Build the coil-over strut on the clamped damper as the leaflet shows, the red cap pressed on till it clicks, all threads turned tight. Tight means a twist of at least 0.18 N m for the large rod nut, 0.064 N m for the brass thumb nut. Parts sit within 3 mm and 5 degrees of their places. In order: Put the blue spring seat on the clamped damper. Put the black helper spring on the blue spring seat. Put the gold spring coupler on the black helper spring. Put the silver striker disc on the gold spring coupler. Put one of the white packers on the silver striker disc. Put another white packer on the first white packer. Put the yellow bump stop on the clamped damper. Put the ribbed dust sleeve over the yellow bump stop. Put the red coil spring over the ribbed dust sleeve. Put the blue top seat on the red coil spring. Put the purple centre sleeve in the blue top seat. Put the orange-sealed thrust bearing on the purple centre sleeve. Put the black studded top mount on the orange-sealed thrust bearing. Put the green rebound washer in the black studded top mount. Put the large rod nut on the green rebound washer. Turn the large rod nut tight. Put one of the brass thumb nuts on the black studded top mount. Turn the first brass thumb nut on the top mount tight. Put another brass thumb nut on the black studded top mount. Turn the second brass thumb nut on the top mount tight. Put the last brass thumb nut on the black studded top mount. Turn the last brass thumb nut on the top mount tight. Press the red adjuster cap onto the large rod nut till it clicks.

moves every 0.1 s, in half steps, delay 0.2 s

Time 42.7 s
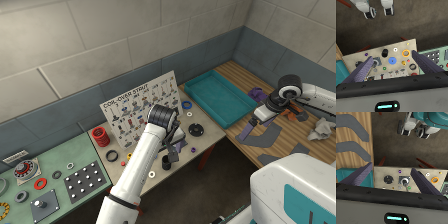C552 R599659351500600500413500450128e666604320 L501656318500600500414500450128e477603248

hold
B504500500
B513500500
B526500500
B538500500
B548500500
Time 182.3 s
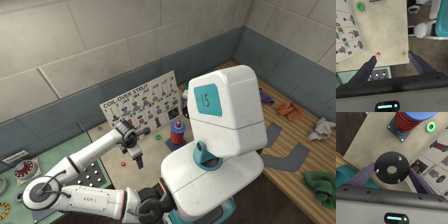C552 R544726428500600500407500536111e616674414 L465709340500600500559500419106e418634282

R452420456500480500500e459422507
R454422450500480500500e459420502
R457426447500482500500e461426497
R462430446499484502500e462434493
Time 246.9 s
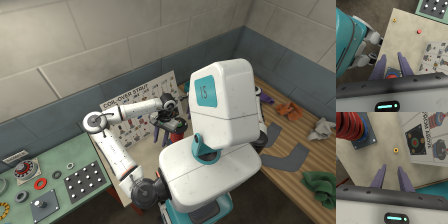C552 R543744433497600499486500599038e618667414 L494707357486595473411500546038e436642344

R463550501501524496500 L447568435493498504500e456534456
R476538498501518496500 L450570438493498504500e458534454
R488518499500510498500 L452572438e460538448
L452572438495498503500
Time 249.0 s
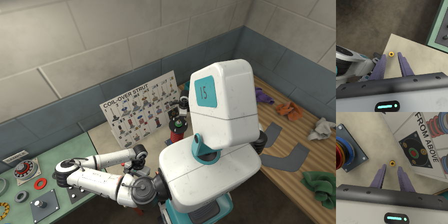C552 R532762433500600500507500600038e603676416 L461756316482591461409500542038e412668307

R500512500
hold
hold
hold
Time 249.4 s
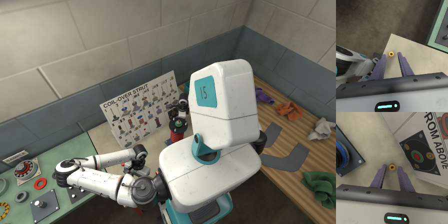C552 R531768433500600500507500600038e601679415 L461756316482591462409500542038e412668307

R500500500502500500471
hold
hold
hold
hold
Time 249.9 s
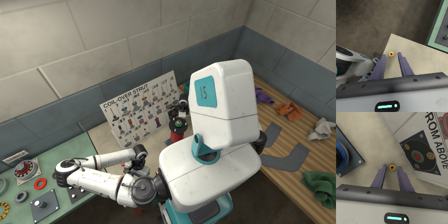C552 R531768433500600501507499600026e602679415 L461756316482591461409500542038e412668307

hold
R500496500
R500478500500496500500
R500454500500490500500
R502428499498466500500
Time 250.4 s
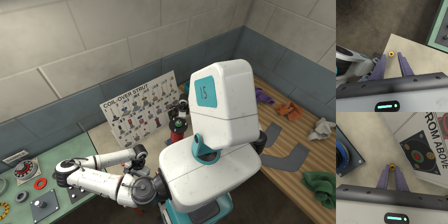C552 R531767433500600500506500600019e602679415 L461756316482591461409500542038e412668307

R507408496498442500500
R508398494500430498500
R507396489500424498500
R504396485498424500500
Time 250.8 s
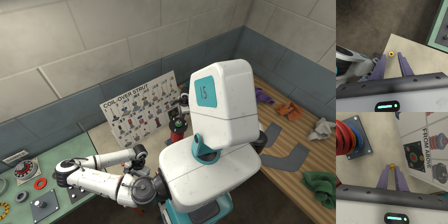C552 R532750432499600501475499597019e605672417 L461756316482591461409500542038e412668307

R503394482498428500500
R502396476499430498500
R500400469500430498500
R494408457500432500500e492452498
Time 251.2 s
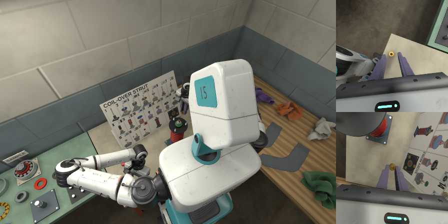C552 R533727429499600501428499569019e608661417 L461756316482590461409500542038e412668307

R494418451498438500500
R495440453499452498500
R496462460498466500500
R496478468500476500500
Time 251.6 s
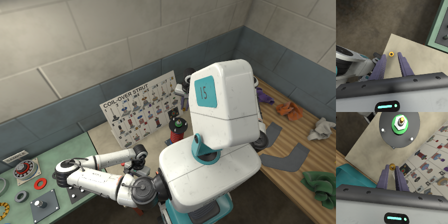C552 R532707419500600500404499527019e607651417 L461756315482590461409500542038e412668307

R498486468500478500500
R498486450500466500500
R499484432498456500500
R500490436498458500500
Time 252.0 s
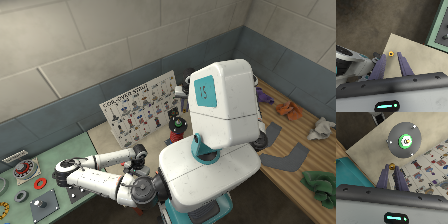C552 R532703412500600501400500506019e606649416 L461756316482591461409500542038e412668307

R500496452498470500500
R500500475498484500500
R500500492
hold
